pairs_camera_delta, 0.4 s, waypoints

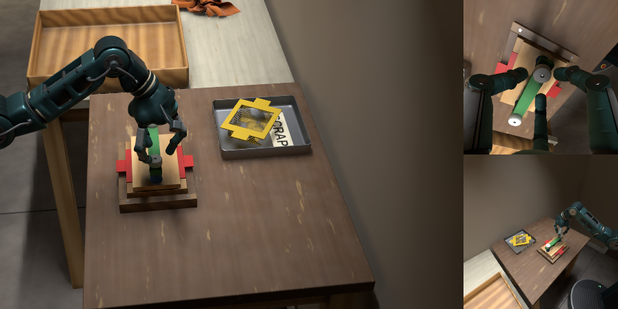R -162 -11 1442, -3 76 64, -100 3 -8, 42, tips 0 -29 153, 25 15 152, -25 15 152. Base. Camera 1061, 2 -77 -64

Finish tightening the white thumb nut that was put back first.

position x=-1 y=+11 z=+9 rotation rx=+0.0 ry=-0.5 rz=-0.3 grip=-1 thumb thumb_x=+0 thumb_y=+0 thumb_z=+0 index index_x=+0 index_y=+0 index_z=+0 middle middle_x=+0 middle_y=-1 middle_z=+0 | base forward=+0 left=+0 turn_left=+0.0
